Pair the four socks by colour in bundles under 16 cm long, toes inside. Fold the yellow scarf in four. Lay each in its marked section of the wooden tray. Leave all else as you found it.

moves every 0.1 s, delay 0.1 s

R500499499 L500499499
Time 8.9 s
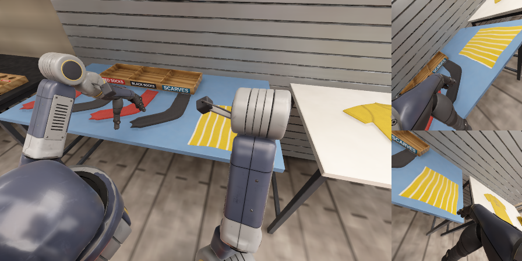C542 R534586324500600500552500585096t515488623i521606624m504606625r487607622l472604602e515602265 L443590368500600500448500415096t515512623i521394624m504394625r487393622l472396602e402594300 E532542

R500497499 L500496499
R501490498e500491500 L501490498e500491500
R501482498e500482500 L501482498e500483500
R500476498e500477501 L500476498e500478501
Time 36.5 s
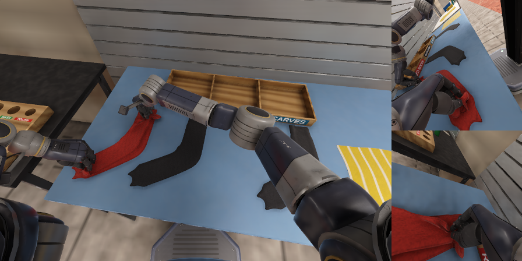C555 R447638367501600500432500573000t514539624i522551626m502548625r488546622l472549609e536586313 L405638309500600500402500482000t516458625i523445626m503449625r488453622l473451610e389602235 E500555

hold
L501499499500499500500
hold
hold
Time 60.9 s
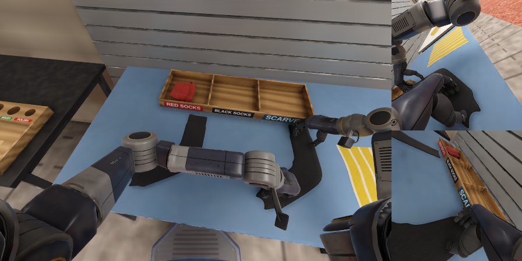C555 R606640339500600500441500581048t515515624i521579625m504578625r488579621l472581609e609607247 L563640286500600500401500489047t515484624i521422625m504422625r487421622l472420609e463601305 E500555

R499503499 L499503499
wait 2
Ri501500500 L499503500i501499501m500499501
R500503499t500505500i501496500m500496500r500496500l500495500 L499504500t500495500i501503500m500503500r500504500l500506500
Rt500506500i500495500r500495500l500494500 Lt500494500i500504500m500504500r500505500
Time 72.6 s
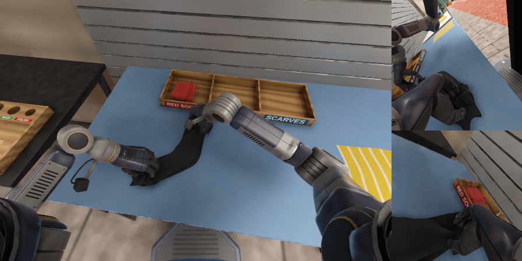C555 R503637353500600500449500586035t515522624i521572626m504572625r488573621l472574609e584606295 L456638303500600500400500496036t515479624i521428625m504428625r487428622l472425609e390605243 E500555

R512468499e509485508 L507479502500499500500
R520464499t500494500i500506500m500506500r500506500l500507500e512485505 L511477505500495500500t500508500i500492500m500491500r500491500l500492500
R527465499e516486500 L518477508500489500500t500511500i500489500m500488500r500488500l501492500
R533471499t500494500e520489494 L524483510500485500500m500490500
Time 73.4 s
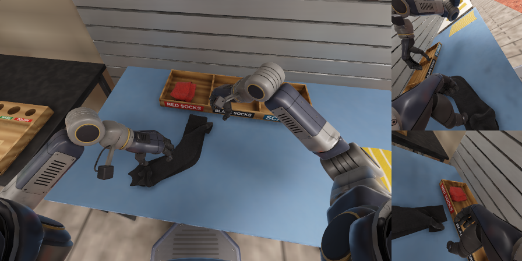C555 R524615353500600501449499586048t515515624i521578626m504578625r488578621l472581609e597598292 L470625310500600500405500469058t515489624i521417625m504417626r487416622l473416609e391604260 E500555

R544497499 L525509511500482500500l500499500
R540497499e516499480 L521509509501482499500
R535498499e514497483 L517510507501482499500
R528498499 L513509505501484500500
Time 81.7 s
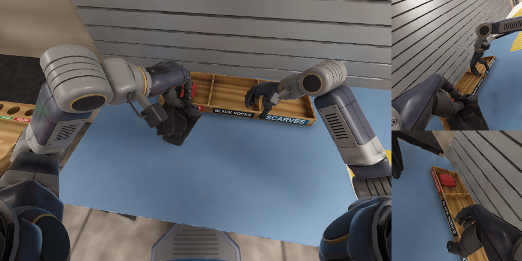C555 R553612353500600500449500586048t515515624i521578626m504578625r488578621l472581609e608599276 L493576328522594525438534429002t516465625i521448626m509448626r487452622l473451609e407589301 E500555

hold
hold
hold
hold
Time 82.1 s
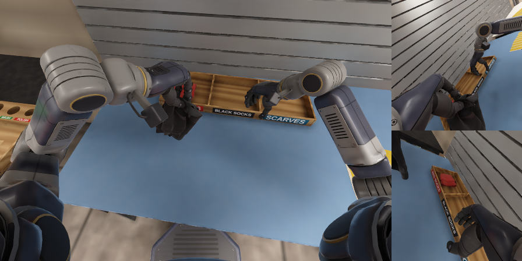C555 R553612353500600500449500586048t515515624i521578626m504578625r488578621l472581609e608599276 L493576328522594525438534429002t516465625i521448626m509448627r487452622l473451609e407589301 E500555

B500498498
B499490491
B498478479
B497464466
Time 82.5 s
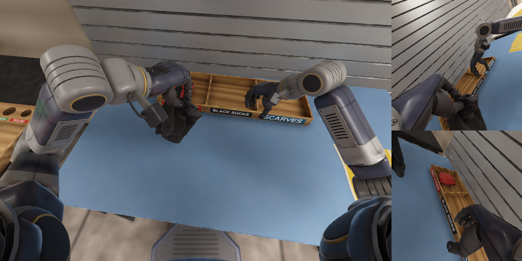C555 R554612352501600500449500586048t515515624i521578626m504578625r488578621l472581609e608599277 L493576328523594525438534429002t516465625i521448626m509448627r487452622l473451609e407589300 E500555

L508499498 B497453455
B496446448
B495443445
R498499498 B494443446
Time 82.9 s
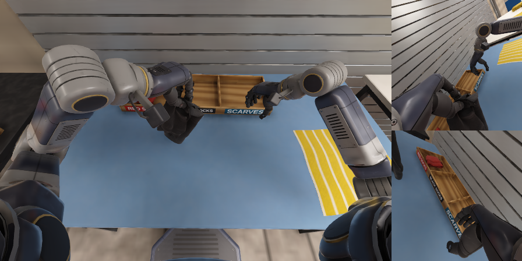C555 R554613352500600500449500586048t515515624i521578626m504578625r488578621l472581609e603599278 L494576328522594525438534429002t516465625i521448626m509448627r487452622l473451609e403589299 E500555

B495448450
B496456457
B497466467
B498479480
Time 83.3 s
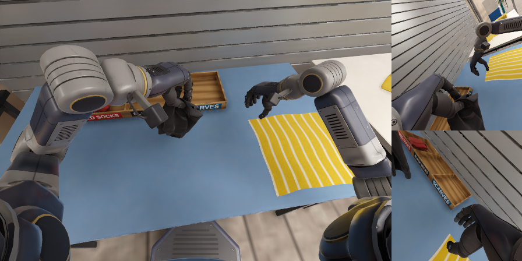C555 R553613352499600501449499586048t515515624i521578626m504578625r488578621l472581609e604599278 L493576328522594525438533429002t516465625i521448626m509448627r487452622l473451609e403589300 E500555

B499493492
hold
hold
hold
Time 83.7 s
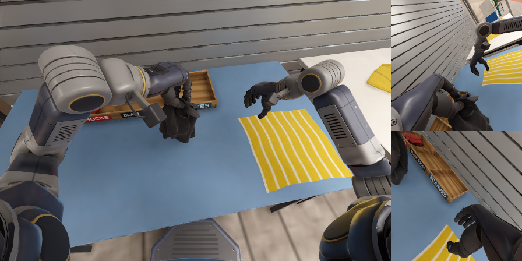C555 R553612353500600501449500586048t515515624i521578626m504578625r488578621l472581609e608599277 L493576328522594525438534429002t516465625i521448626m509448627r488452622l473451609e407589300 E500555

hold
hold
hold
hold
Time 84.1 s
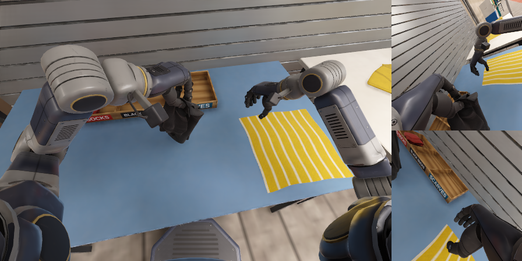C555 R553613353500600500449499586048t515515624i521578626m504578625r488578621l472581609e607599276 L493576328522594525438534429002t516465625i521448626m509448627r488452622l473451609e407589301 E500555

hold
hold
hold
hold
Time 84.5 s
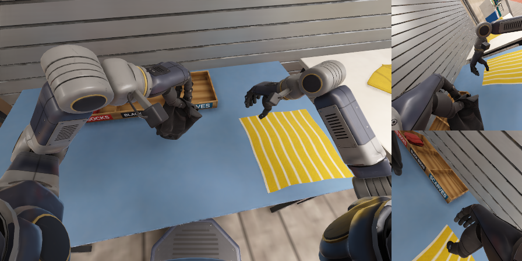C555 R553613353500600500449500586048t515515624i521578626m504578625r488578621l472581609e608599276 L493576328522594525438534429002t516465625i521448626m509448627r488452622l473451609e407589301 E500555

hold
hold
hold
hold
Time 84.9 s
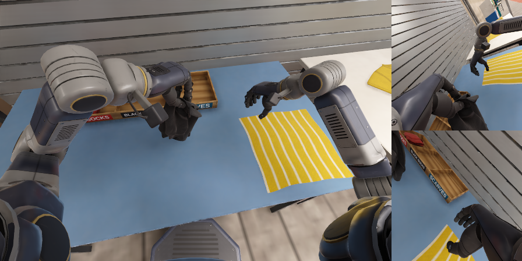C555 R553613353500600500449500586048t515515624i521578626m504578625r488578621l472581609e608599276 L493576328522594525438534429002t516465625i521448626m509448627r488452622l473451609e407589301 E500555

hold
hold
hold
hold
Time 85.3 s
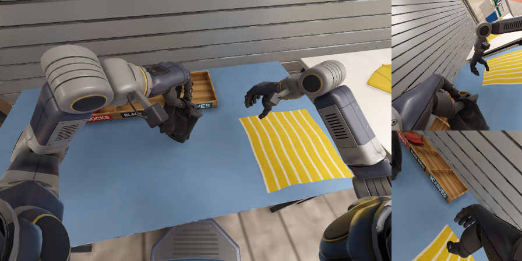C555 R553613353500600500449500586048t515515624i521578626m504578625r488578621l472581609e608599276 L493576328522594525438534429002t516465625i521448626m509448627r488452622l473451609e407589301 E500555

hold
hold
L490499504501498500500
L479499511502497499500
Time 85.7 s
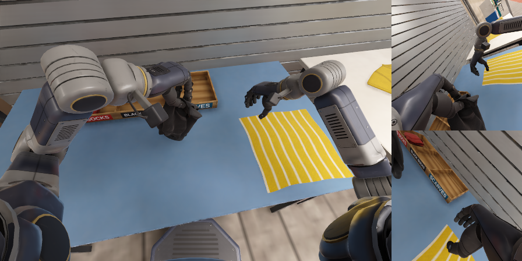C555 R553613353500600500449500586048t515515624i521578626m504578625r488578621l472581609e608599276 L493576328522594526438534429002t516465625i521448626m509448627r488452622l473451609e407589301 E500555

L469500517502495498500
L462500521502494498500
L459499522503493499500
L458499523504493499500e486513474
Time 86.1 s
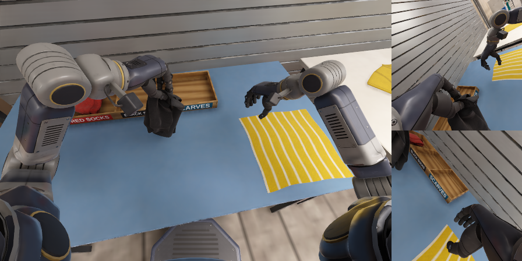C555 R553612353500600500449500586048t515515624i521578626m504578625r488578621l472581609e608599276 L478576337522593530445537425002t516465625i521448626m509448627r488452622l473451609e402595292 E500555

L458500523503493498500e489511475
L459499523503493498500
L459499523504492499500
L459500523503492499500
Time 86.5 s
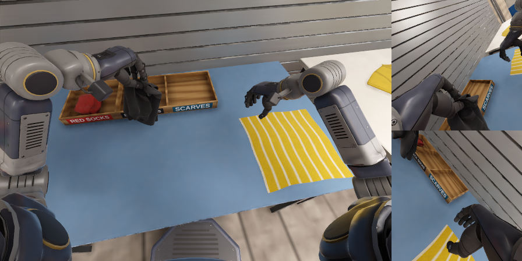C555 R553612353500600500449500586048t515515624i521578626m504578625r488578621l472581609e608599276 L460576348521591537454543422002t516465625i521448626m509448627r488452622l473451609e397600281 E500555

L459499523503493498500
L460500524504493498500
L463503527504493499500e499503493
L469507532503493499500e500501498
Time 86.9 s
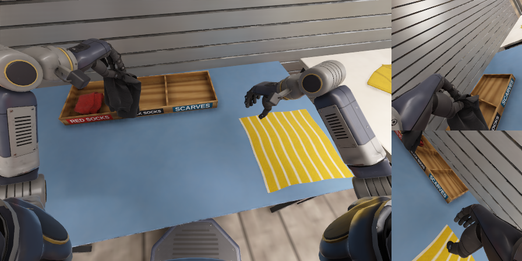C555 R553613353500600500449500586048t515515624i521578626m504578625r488578621l472581609e608599276 L442576359519588544465548419002t516465625i521448626m509448627r487452622l473451609e396604276 E500555

L482513536502494499500
L495519539
L506523539501499500500
L513526537501499500500
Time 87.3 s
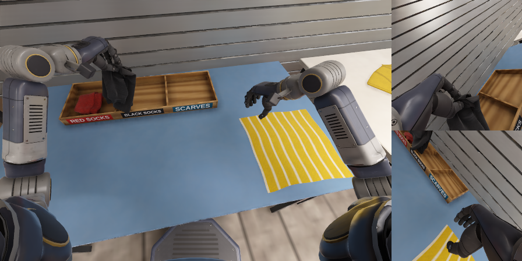C555 R553613353500600500449500586048t515515624i521578626m504578625r488578621l472581609e608599276 L435583376517587546470549418002t516464625i521448626m509448627r487452622l473451609e398604277 E500555

L516528535
L515529534
L514530533e512500514
L514531533e512499514
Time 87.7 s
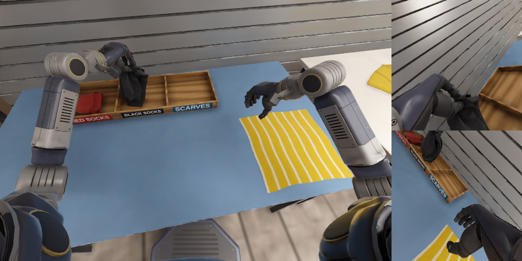C555 R553613353500600501449500586048t515515624i521578626m504578625r488578621l472581609e608599276 L441596392517587547471550418002t516464625i521448626m509448627r487452622l473451609e404606284 E500555

L514530531e513499515
L513529528
L511524523
L508517515
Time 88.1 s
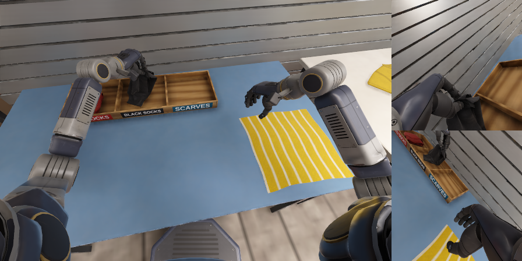C555 R553612352500600500449500586048t515515624i521578626m504578625r488578621l472581609e608599276 L445609406516587547471550418002t516464625i521448626m509448627r487452622l473451609e409605290 E500555

L500511500
L493507487500500500500
L489507480499500500500
L488510478498500500500
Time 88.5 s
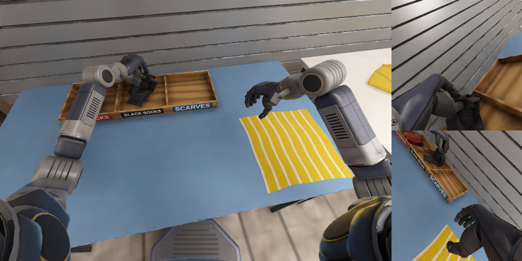C555 R553612352500600500449500586048t515515624i521578626m504578625r488578621l472581609e608599276 L444614405516587547471550418002t516464625i521448626m509448627r487452622l473451609e411607289 E500555

L488513479497500501500
L489515481
L490517482498500501500
L490519482498500501500
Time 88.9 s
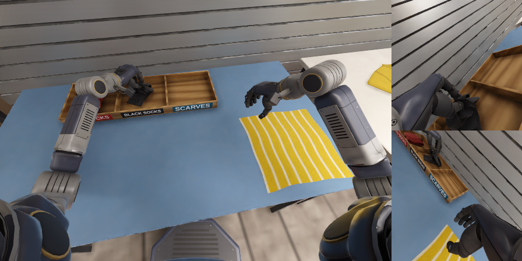C555 R553612352500600500449500586048t515515624i521578626m504578625r488578621l472581609e608599276 L439621396515588544471547417002t516465625i521448626m509448627r487452622l473451609e410612281 E500555

L490519483498500500500
L492518485498501500500e499505487
L493515489498501501500
L495512492498500501500
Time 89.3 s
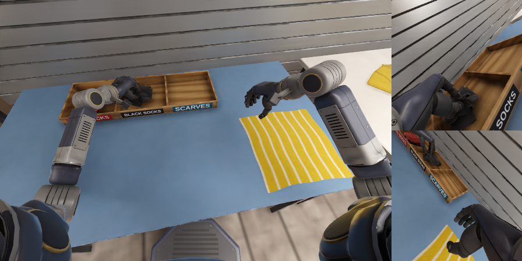C555 R553613353500600500449500586048t515515624i521578626m504578625r488578621l472581609e608599276 L435629390515590541470544415002t516465625i521448626m509448627r487452622l473451609e410616274 E500555

L498506495
hold
hold
hold
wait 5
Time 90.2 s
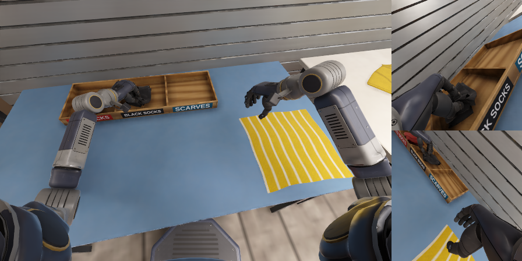C555 R553613353500600500449500586048t515515624i521578626m504578625r488578621l472581609e608599276 L435632388514591540469542415002t516465625i521448626m509448627r487452622l473451609e410617272 E500555

Lt504462482
Lt503470487i499514494m496508495r500497500l499496501
Lt501492496i500496499m496495499r499489501l498489501
Lt499511500i500484500m497486499r500480500l499478501
Lt499516500i499482499m498486499r501484499
Lt499518500i499482498m498485498r501491499l501489499
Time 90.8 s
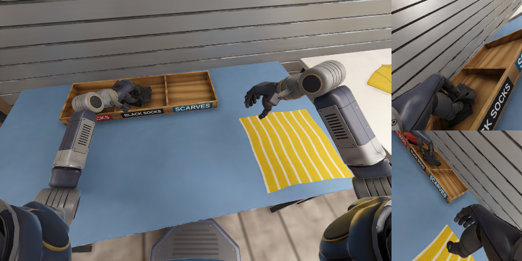C555 R553613353500600500449500586048t515515624i521578626m504578625r488578621l472581609e608599276 L435632388514591540469542415013t515467624i521439626m505439626r487438622l471436611e410617272 E500555

Lt500509500i500492499m499491499r500493499l502494499
Lt500502500i500498500m500496500r500495500l501495499
Rt500498500i500502500m500502500r500502500l500502500 Lt500498500
R502500500t500497500i500503500m500503500r500503500l500503500 L503491497
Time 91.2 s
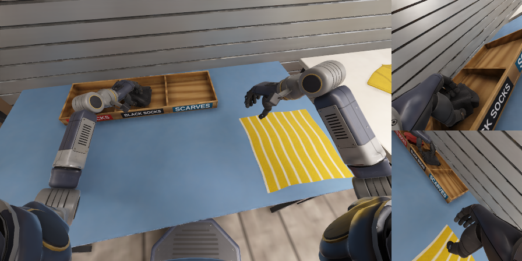C555 R553613353500600500449500586048t515515624i521578626m504578625r488578621l472581609e608599276 L435632388514591540469542415037t515480624i521427625m504428625r488428621l473427610e410617272 E500555

R504500500500499500500m500503500r500503500 L507481495
R505499501500497500500 L517472491
R507499501500496500500 L528468485
R508500502500495500500 L537474480
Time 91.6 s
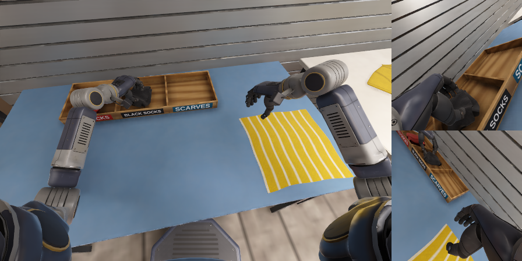C555 R555613353500600500446500584053t515513624i521581626m504581625r488581621l472584609e608599276 L440623385514591540469543415035t515478624i521428625m504428625r488428621l473425609e410617272 E500555

R509500502500493500500 L544484477
R511500503500493500500 L547493476e514509498
R512500503501493500500 L548498476t500503500i500498500m500497500r500497500l500498500e515509498
R513501504500493500500 L548500476499502500500t500510500i500491500m500490500r500490500l500491500
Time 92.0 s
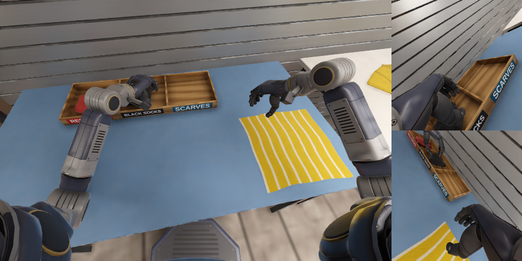C555 R559613355500600500438500579054t515512624i521581626m504581625r488582621l472584609e609598275 L459617376514590540470543415035t515478624i521428625m504428625r488428621l473425609e415620272 E500555

R514501504500493500500 L548500475498503501500m500491500
R514501504500493500500 L547501475498505502500
R515501505500494500500 L547501476497507503500
R514501505500494500500 L547500476496507503500
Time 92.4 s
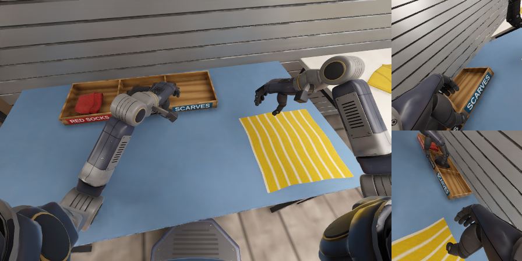C555 R566614357500600500430500572054t515512624i521581626m504581625r488582621l472584609e610597276 L481617365514592537464539416053t515487624i521419625m504419625r488418621l472417609e422623272 E500555

R514502504500493500500 L547500476496507503500e509494520
R514503504500493500500 L547501476497508503500e510492521
R514503504500493500500 L547500476497508502500e513492522
R514503504500493499500 L547500476496507502500e517491524
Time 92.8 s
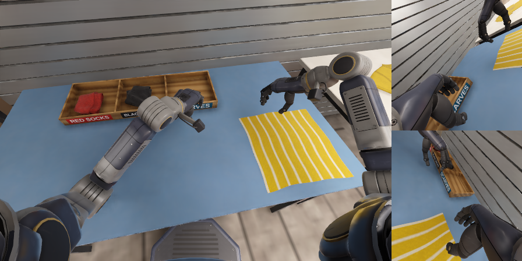C555 R572615359499600500423499564054t515512624i521581626m504581625r488582621l472584609e610595277 L502618355514594530453533418054t515488624i521419625m504419625r488418621l472416609e426621280 E500555

R513504504500493499500 L546500476496507503500
R513506504500493500500 L546500476497507503500
R513507504500493500500 L547500476497507503500
R512507504501493500500 L547500476496508503500
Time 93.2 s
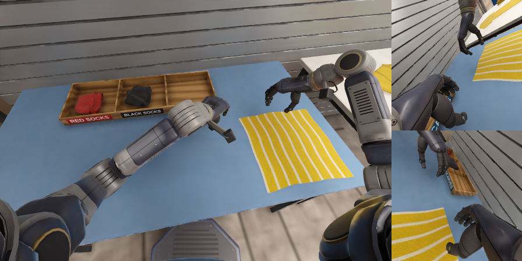C555 R579618362500600500417500555054t515512624i521581626m504581625r488582621l472584609e610593279 L523618344512596524443526422054t515488624i521419625m504419625r488418621l472416609e435617291 E500555

R511507504501493500500 L547500476496508502500e530484520
R510508503500494500500 L546500476497507502500e532484517
R509509503500494499500 L546500475497507502500e535484514
R509509502500493499500 L547500475497507502500
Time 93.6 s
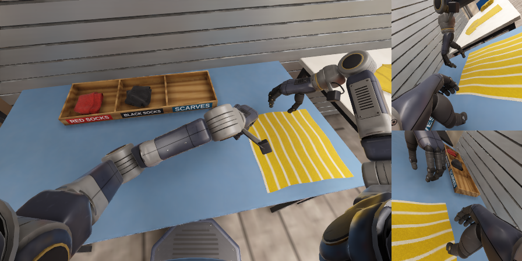C555 R584621364499600500411499546054t515512624i521581626m504581625r488582621l472584609e609592281 L544618334510598517433519428054t515488624i521419625m504419625r488418621l472416609e449610299 E500555

R508509502500493500500 L547500476497507503500
R506509502500493500500 L546500476496508503500
R505509501500493500500 L546500476496508502500
R504508501500493500500 L547501476497507502500
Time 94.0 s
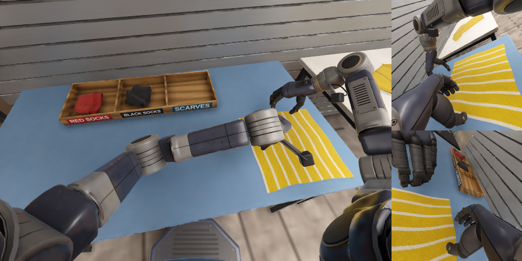C555 R587626365499600500407499536054t515512624i521581626m504581625r488582621l472584609e608590284 L565619323506599510425511435054t515488624i521419625m504419625r488418621l472416609e467602303 E500555

R504507500500493499500 L547502476497507502500e539479494
R503506500500493499500 L546507476497507502500e537480491
R502506500500494500500 L544512477497507502500
R502506500500494500500 L538517480497507502500
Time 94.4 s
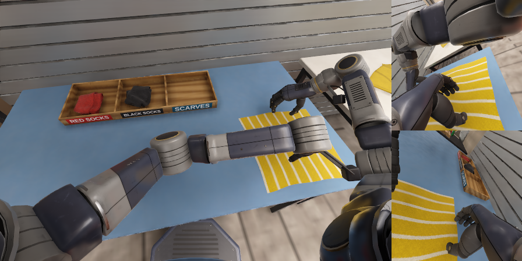C555 R589629366500600500403500526054t515512624i521581626m504581625r488582621l472584609e607589287 L586622312503600504418505443054t515488624i521419625m504419625r488418621l472416609e484594300 E500555

R501505500500495500500 L531520484497506501500
R501504500500496500500 L522520488498505501500
R500503500 L514517492499503501500
L507510496
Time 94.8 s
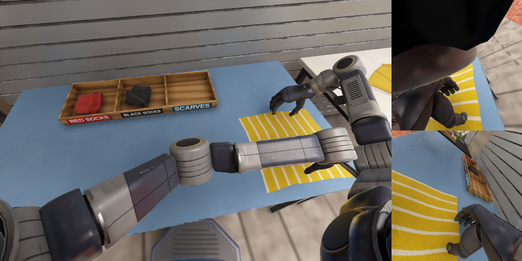C555 R590632366499600500402499519054t515512624i521581626m504581625r488582621l472584609e605588290 L599630306500600500413499450054t515488624i521419625m504419625r488418621l472416609e497589292 E500555

hold
hold
hold
hold
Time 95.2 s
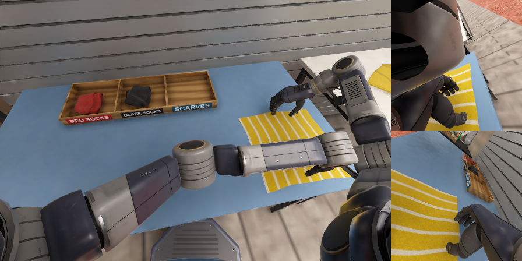C555 R590632366500600500402500519054t515512624i521581626m504581625r488582621l472584609e605587290 L600632305500600500413500451054t515488624i521419625m504419625r488418621l472416609e499589290 E500555

hold
hold
L498499500
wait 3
R499507499 L499507497
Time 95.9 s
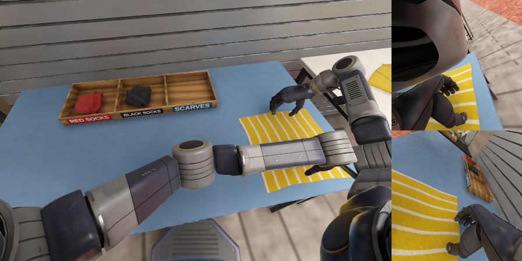C555 R590632366500600500402500519054t515512624i521581626m504581625r488582621l472584609e605588290 L600632306500600500413500451054t515488624i521419625m504419625r488418621l472416609e498589291 E500555

R499514499501499499500e498502501 L499515497
R498517499e498502501 L498518497500501500500
R498515498 L498517497
R498512498 L499513497
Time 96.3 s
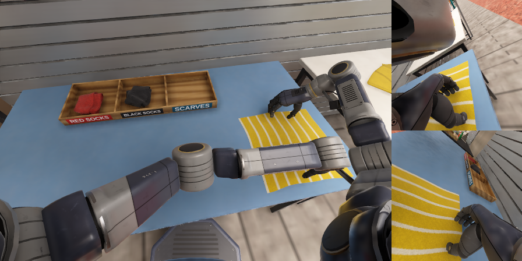C555 R590638366500600501402500518054t515512624i521581626m504581625r488582621l472584609e604589290 L600637305500600500413500451054t515488624i521419625m504419625r488418621l472416609e498591290 E500555

R499508499 L499508498501500499500
L498504499
R499502499
Lt501500500
